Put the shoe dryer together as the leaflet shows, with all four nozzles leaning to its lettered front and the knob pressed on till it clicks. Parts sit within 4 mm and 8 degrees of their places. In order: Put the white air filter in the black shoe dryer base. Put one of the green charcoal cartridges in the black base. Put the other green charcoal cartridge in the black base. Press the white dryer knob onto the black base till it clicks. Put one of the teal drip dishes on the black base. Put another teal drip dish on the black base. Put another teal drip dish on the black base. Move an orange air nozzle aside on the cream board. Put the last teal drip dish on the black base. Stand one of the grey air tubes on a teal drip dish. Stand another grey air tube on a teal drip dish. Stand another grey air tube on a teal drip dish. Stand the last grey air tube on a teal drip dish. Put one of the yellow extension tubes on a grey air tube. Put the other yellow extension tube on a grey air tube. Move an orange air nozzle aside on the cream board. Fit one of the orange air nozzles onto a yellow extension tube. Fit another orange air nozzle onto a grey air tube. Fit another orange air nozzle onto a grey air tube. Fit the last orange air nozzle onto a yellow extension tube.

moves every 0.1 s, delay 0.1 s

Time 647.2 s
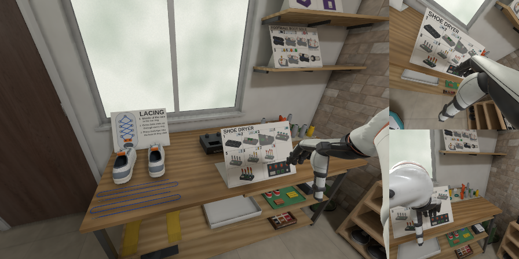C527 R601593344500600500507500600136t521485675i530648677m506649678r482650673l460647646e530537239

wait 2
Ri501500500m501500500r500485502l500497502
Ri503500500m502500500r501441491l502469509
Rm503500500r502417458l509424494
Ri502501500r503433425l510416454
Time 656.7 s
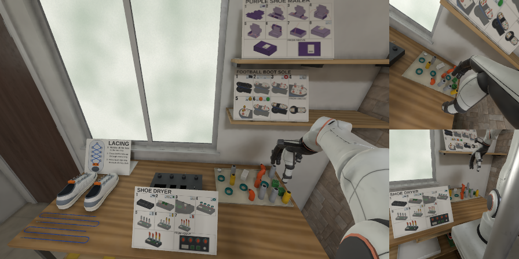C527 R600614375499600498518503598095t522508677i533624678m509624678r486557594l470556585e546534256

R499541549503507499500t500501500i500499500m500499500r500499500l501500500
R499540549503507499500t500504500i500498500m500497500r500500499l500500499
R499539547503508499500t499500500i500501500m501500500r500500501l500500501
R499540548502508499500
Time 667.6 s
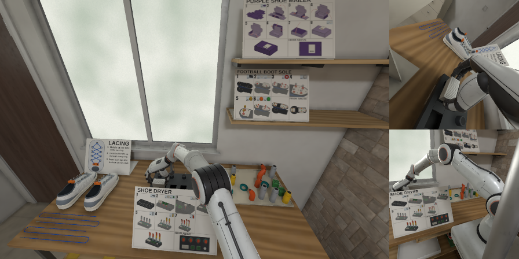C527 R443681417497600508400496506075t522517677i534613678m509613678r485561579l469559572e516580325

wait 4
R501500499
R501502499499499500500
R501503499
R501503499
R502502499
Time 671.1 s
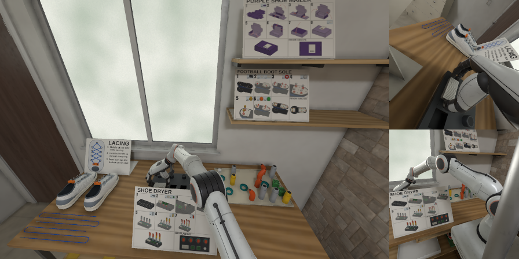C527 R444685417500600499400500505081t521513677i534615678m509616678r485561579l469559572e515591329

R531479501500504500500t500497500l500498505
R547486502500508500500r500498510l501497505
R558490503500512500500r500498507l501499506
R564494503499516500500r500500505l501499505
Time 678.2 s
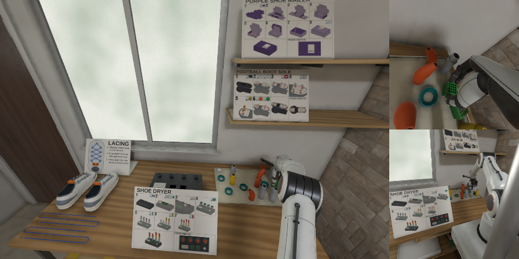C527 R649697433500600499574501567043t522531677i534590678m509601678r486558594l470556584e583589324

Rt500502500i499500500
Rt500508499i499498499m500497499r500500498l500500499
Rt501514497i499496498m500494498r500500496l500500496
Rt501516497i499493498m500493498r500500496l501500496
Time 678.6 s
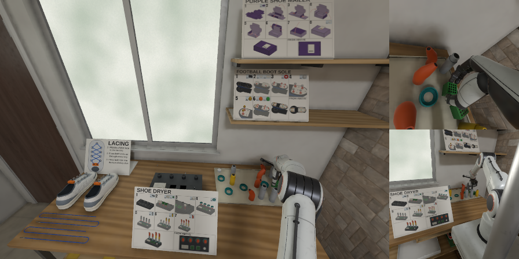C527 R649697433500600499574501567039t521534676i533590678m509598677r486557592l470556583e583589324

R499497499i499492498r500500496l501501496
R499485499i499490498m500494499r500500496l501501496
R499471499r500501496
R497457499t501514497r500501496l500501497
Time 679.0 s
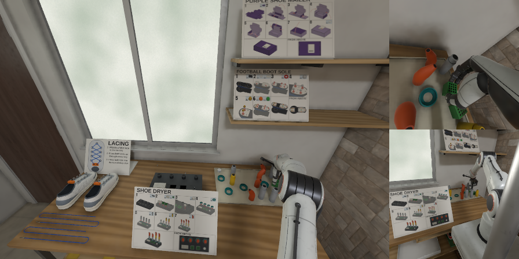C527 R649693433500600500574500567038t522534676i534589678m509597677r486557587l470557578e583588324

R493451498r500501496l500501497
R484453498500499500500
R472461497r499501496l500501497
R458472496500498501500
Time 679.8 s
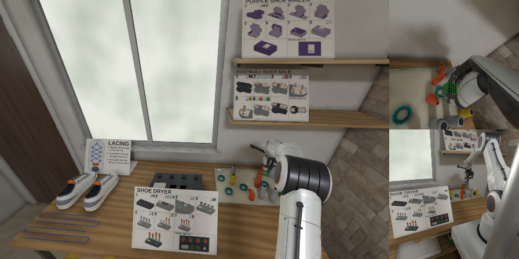C527 R622667431500600502571499571038t522534676i534589678m509597678r486560580l469559572e569564314

R434494493500495502500
R434494493500495502500
R435495493500495502500
R435496493500496502500
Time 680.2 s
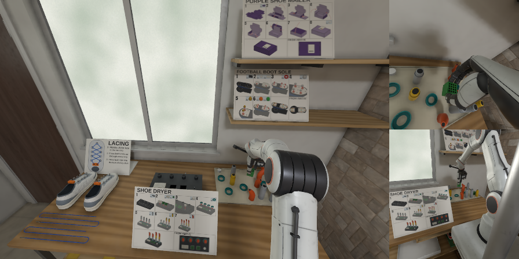C527 R590664428498600503565499576038t522534676i534589678m509597678r486560580l469560572e556553306

R436497493500496502500
R435499493500495502500
R434500493500495502500
R435502493500495502500
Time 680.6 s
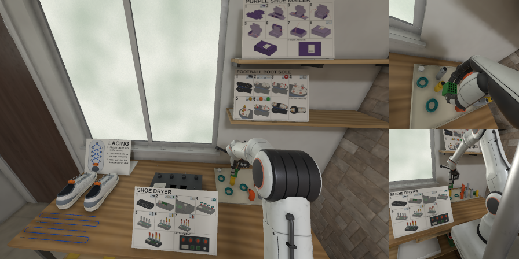C527 R563663425497600504561498580038t522534676i534589678m509597678r486560580l469560572e546550302

R435504493501495502500
R437505493501496502500
R437506493501496502500
R437508493501495502500
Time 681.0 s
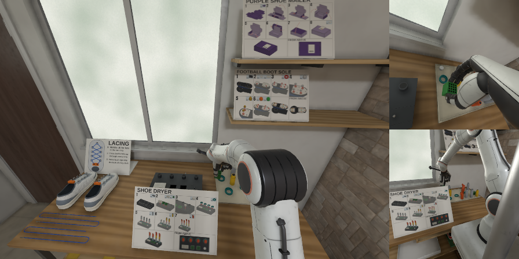C527 R535665423495600506556498583038t522534676i534589678m509597678r486560580l469560572e538549300

R436510493501495501500
R438510494501495501500
R437511493501495502500
R439511493501496502500
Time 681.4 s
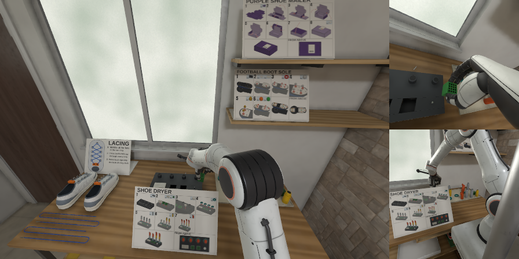C527 R511669420494600507550497586038t522534676i534589678m509597678r486560580l469560572e531550301

R440510493501496502500
R439510493501496501500
R441511493501497501500
R447511494501497501500
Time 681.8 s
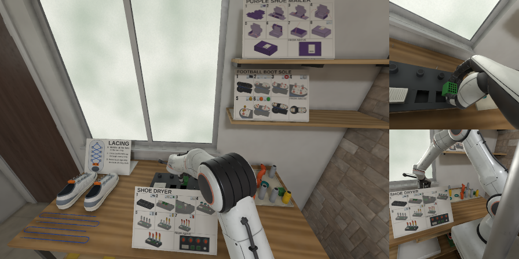C527 R481675417493599508545496589038t522534676i534589678m509597678r486560580l469560572e517556304

R456510495
R471510497500499502500
R484510498
R495506499
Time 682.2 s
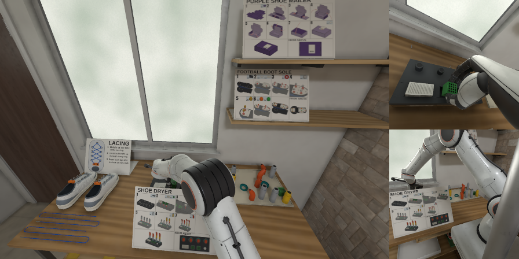C527 R467680416492599508544496590038t522534676i534589678m509597678r486560580l469560572e510562306

hold
hold
hold
hold
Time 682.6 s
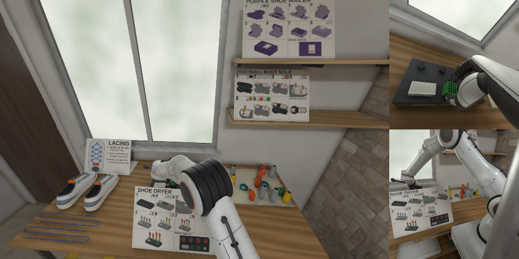C527 R467681416492599508544496590038t522534676i534589678m509597678r486560580l469560572e510562306

hold
hold
R502498498
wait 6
R502499500501498500500
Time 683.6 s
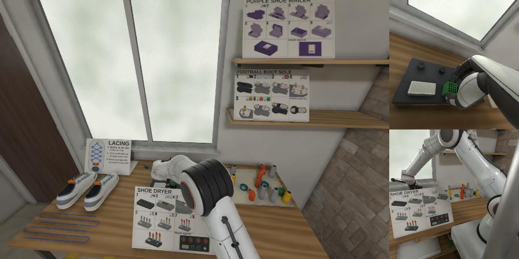C527 R467681416491599508544496590038t522534676i534589678m509597678r486560580l469560572e510561306

R503500501503494499500
R503502500503493499500
R502503499502495499500
R502503499
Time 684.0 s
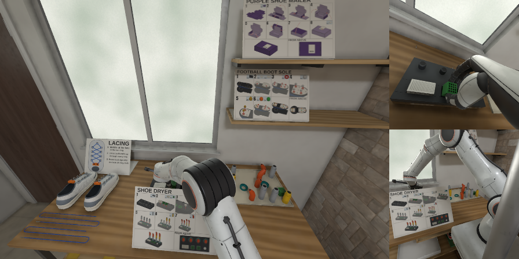C527 R467682416492599511537493593038t522534676i534589678m509597678r486560580l469560572e511561306

R502502499
R502501498
R502501498
R501501499t501513498m499494498r500501499
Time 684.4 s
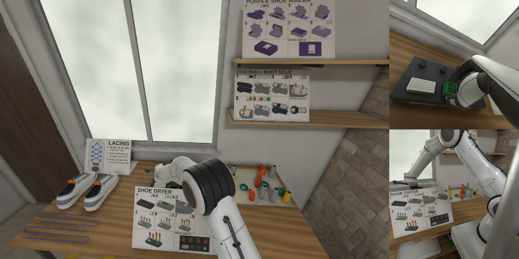C527 R468683416492599511536492593038t522534676i534589678m509597678r486560580l469560572e511561306

R500502500498500498500
R499503502497500497500
R498503502496500497500
R499503502496500496500
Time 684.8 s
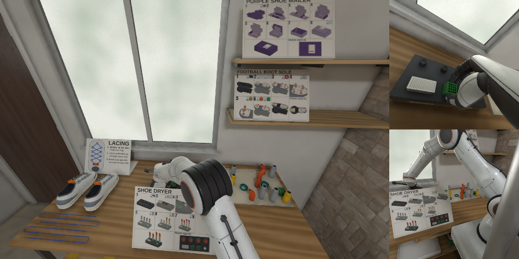C527 R468685417495600508535494593038t521533677i534589678m509596677r486561579l469560572e510563307

R498503502496500496500
R499504501497500497500
R500504500
R500503499
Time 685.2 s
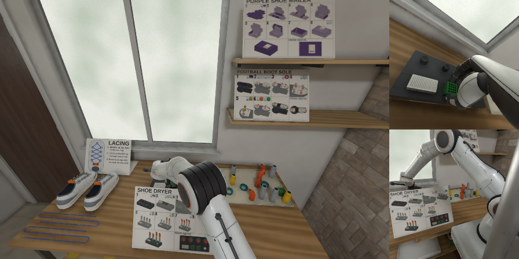C527 R467687417500600502535498594038t522533677i534588678m509596677r486561579l469560572e508567310

R501503499
R501504499
R501504499
R501503499
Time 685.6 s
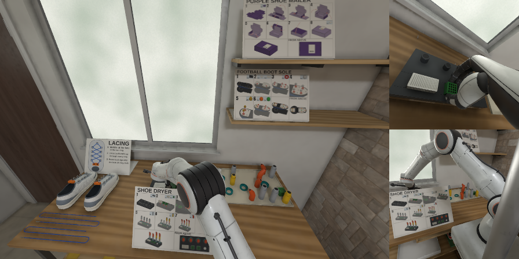C527 R467689417500600503535497594038t521533677i534588678m509596677r486561579l469560572e507568311

R501499499
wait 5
Ri499493497m500496498
R500499499500499500500t500506499i500497499m500498499
Rt500499500i500501500m500501500
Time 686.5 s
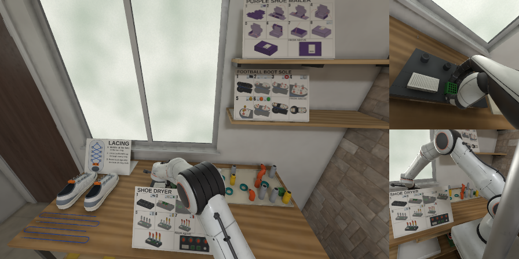C527 R467689417500600502535498594038t521533677i534589678m509597677r486561579l469560572e507568311

R501499499500500500500
Rt500498500i500501500m500502500
R501497499t500498500i500502500m500502500
R502487499t500496500i500504500m500504500
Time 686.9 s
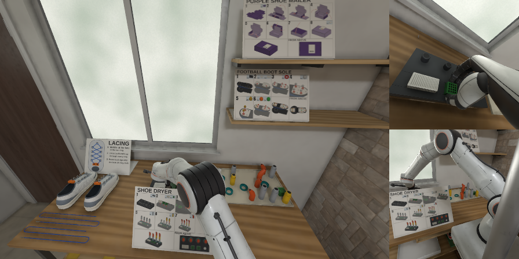C527 R467689417500600502535498594042t521532677i534591678m509599677r486561579l469560572e507568311

R506475500t500492500i500514500m500509501r500498506l501498505
R518472501500501500500t500494500i500515500r500498505l500498504
R533477503499503500500t500498500r500497509l501497508
R548483505499506500500m500501500r500500505l500499505
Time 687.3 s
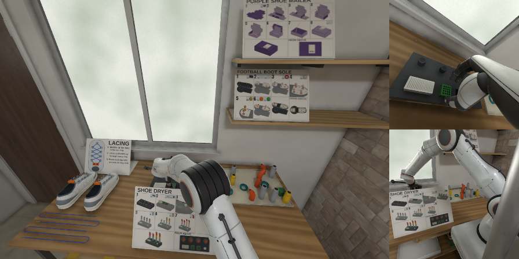C527 R470681418500600503535497594059t521525677i534603678m509607678r486559584l469558576e510564308

R558484507499508500500r500500505l500500504
R564487507498510500500r500500503l501500502
R564488507498512499500r500500503l501500502
R564489508498513499500r500499502l501500502
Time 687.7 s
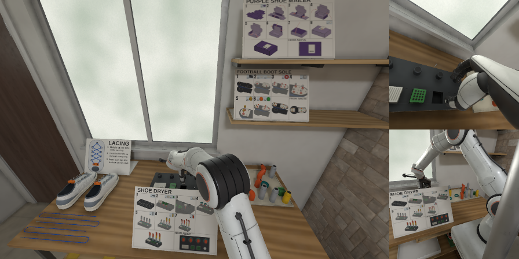C527 R497674421500600500548500588061t521525677i534607678m509608678r486558591l469556582e522557308

R564488508498514499500r500499502l500500502
R565489507498514498500l500499502
R565489507498514498500
R566491506497514498500
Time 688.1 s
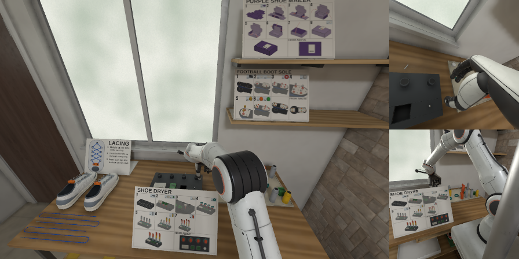C527 R524670425501600497565502576061t521525677i534607678m509608678r486557593l469556584e531556310

R566492504497515498500l501500500
R566494502498515497500
R566495501499514497500
R565497500498513497500
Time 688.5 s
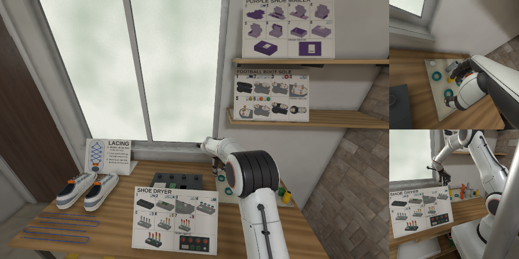C527 R549667427501600493578503562061t521525677i534607678m509608678r486557593l470556585e538558312

R566499498498514497500
R567501496498514497500
R567502494498514497500
R565504493498514497500
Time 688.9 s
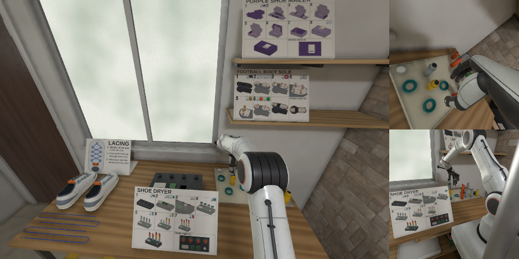C527 R581667426502599489590503543061t521525677i534607678m509608678r486557593l470556585e549563318

R565506492498514497500
R565507491498514496500
R564506490499514496500
R564506490499513496500
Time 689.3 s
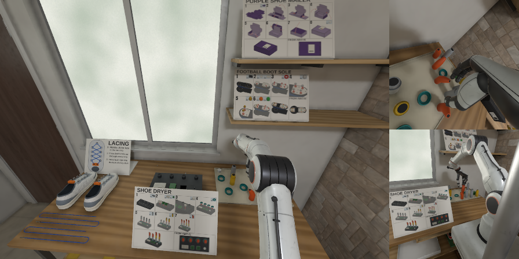C527 R606669423502599486597501525061t521525677i534607678m509608678r486557593l470556585e557569322

R564506491499512497500
R564508491499510497500
R561509491499508497500
R550512492499505497500
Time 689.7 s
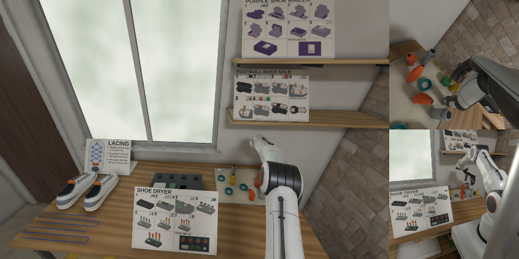C527 R637673418503599484600498506061t521525677i534607678m509608678r486557593l470556585e571584327

R538516494500503498500
R521519496
R508518498
R500510500
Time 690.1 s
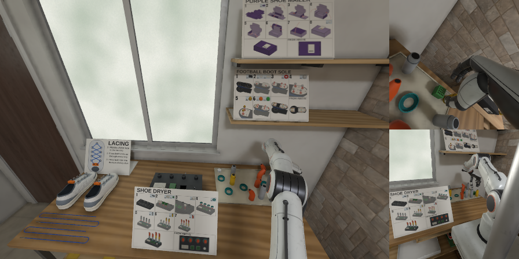C527 R651681416503598483600497501061t521526677i534607678m509608678r486557593l470556585e577592329

hold
R499498500500500499500
hold
hold
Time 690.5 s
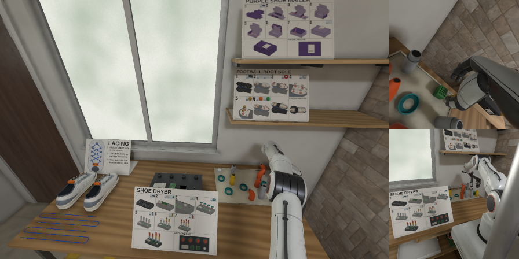C527 R651682416504598483600496501061t521526677i534607678m509608678r486557593l470556585e577593329

hold
hold
R498499499
R497499499
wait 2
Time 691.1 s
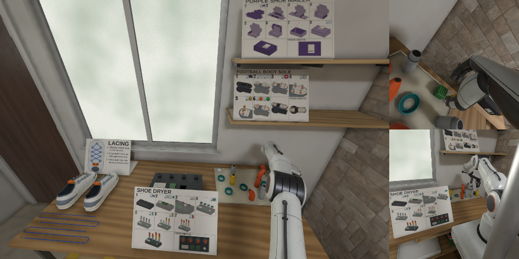C527 R650682416504598483600496501061t521526677i534607678m509608678r486557593l470556585e576592329

hold
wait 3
R499508499t500501500i500499500
R499518499501499500500t500505499i499497499m500498499l500500499
R499526499t500503500i500497500m500497500l500500501
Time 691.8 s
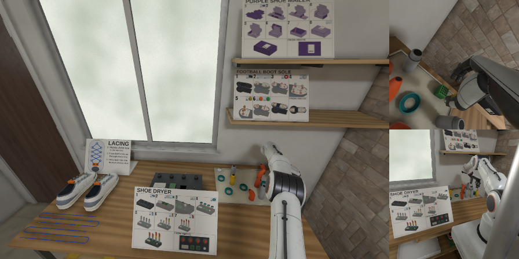C527 R650685417504598483600496502060t521526677i534607678m509607678r486557593l470556585e577593330

R500527499t500502500m500499500l501500500
R500522499t500507499i500496500m500497500r500500498l500500498
R500515499t500501500i500499500m500499500r499500500l500500499
R500506499t500505499i499497499m500496499r500500499l500500499
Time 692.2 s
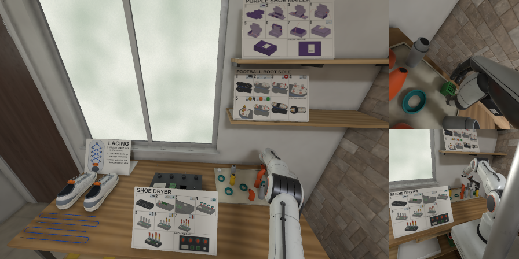C527 R650696416504598483600496502049t522533676i534602678m509604678r486557592l470556583e577598331

Rt500498500i500501500m500499500r500500501l500500501
R499499499i500501500r500500501
Rt500497501
Rt500501500i500498500m500498500
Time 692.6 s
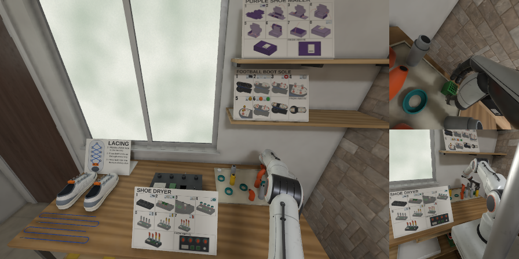C527 R650697416504599483600496502051t521531676i534603678m509603678r486557593l469556584e577598331

Rt500504500i500496500m500496500
Rt500505500i500496500m500496500
Ri500496500m500496500
Rt500503500i500496500m500496500
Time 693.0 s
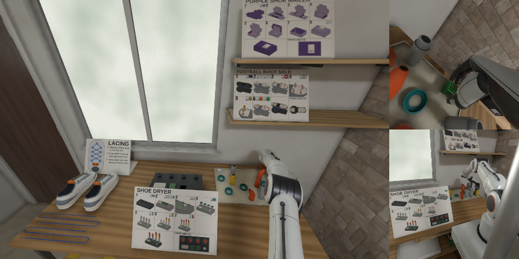C527 R650697416504599483600496502042t522535676i533598678m509598678r486557593l469556584e577598331

Rt500503500i500496500m500496500
Rt500504500i500496500m500496500
Rt500501500i500499500m500499500
Rt500506498i500498499m500498499r500500498l501500498
Rt501512497i499495499m500495498r500500496l501501496
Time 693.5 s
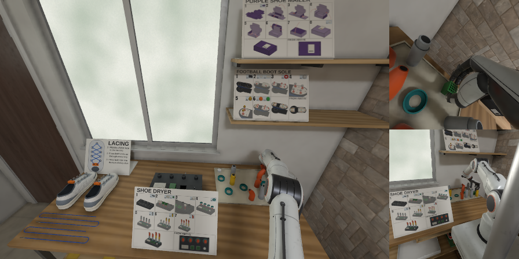C527 R650697416504599483600496502038t522536677i534596678m509595678r486557593l469556584e577598331

R500497499t501514497i499494499m500494498r500500496
R500485499i499493498m500493497r500500496l501501496
R499471499t501513497i499492498m500493498r500500496l501501497
R497455500r500501496l501501497
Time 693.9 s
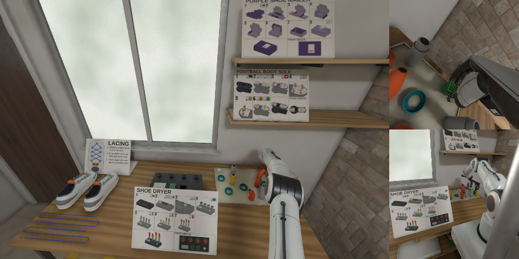C527 R650691416505599484600496502035t522538676i533595678m509595677r486557587l470557579e577595330

R493450500t501514497r500501496l500501497
R483452501500498500500
R470459503500496501500r500501496l500501497
R456471505500493501500
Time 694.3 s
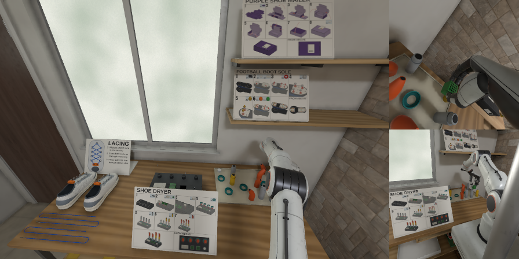C527 R645673417505599484600496504035t522538676i533595678m509595678r486558584l470558576e574586327

R446480506501489502500r499501497l500501497
R439487506501485502500
R436489507502483502500r499502498
R435491508503482502500
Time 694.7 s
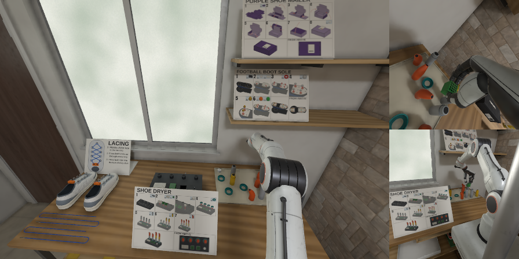C527 R622665420506599487597497523035t522538676i533595678m509595678r486559580l469559572e564571322

R435491508503482502500
R436491506502482502500
R436492505502481502500
R437495504503481502500
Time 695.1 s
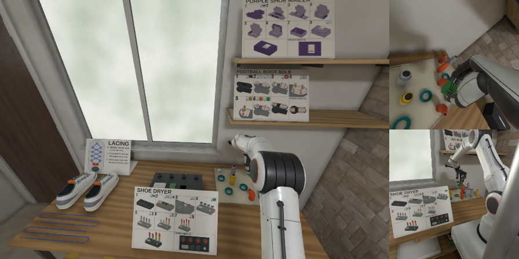C527 R591662424508599493585497552035t522538676i533595678m509595678r485560579l469559572e551558312

R435497503503482502500
R435498500502482502500
R434499499502481502500
R437502497502481501500
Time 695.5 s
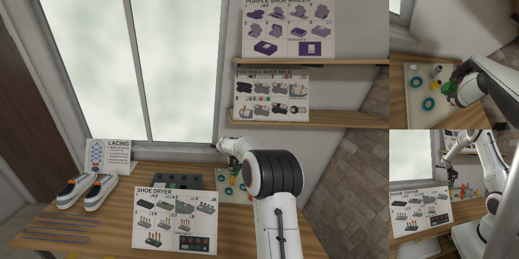C527 R566661425508600498570496571035t522538676i533595678m509595678r485560579l469559572e544553307

R436504495502482501500
R435506493503481501500
R437507492503481500500
R438509490502481500500
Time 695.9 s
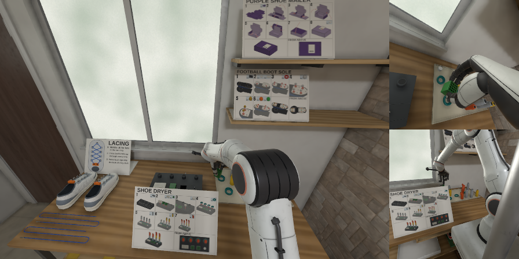C527 R535664423509599504544492589035t522538676i533595678m509595678r485560579l469559572e536549301

R436509489502481500500
R438509489502483500500
R437511489501483500500
R438512489501485500500
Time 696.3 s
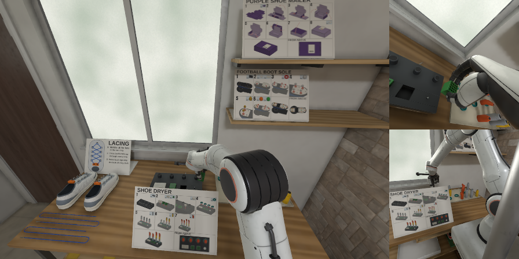C527 R507668419509599509519489598035t522538676i533595678m509595678r485560579l469559572e529549299

R441512489501488500500
R452515491501492500500
R465518494501495500500
R480520497
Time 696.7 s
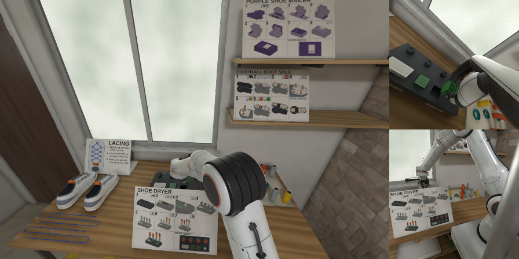C527 R485675415510599512505488599035t522538676i533595678m509595678r485560579l469559572e521553301

R493517499
R500511499
hold
R501498499500500501500
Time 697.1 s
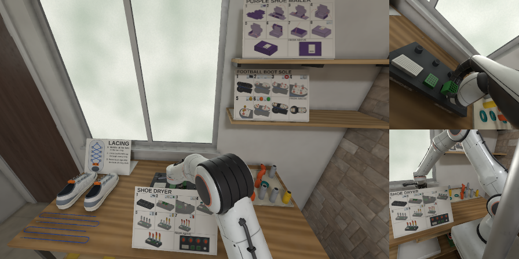C527 R483680415509599512505488599035t522538676i533595678m509595678r485560579l469559572e519555303

R501498499
hold
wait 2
R502499499
R503499499
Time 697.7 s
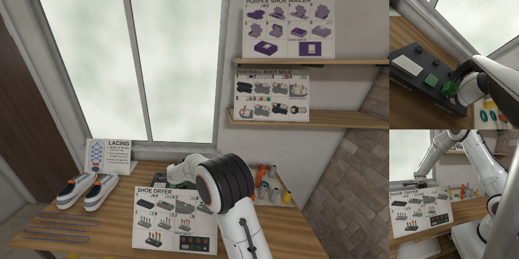C527 R483680415509599512505488599035t522538676i533595678m509595678r485560579l469559572e519555303

hold
hold
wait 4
R501500499
R501501499
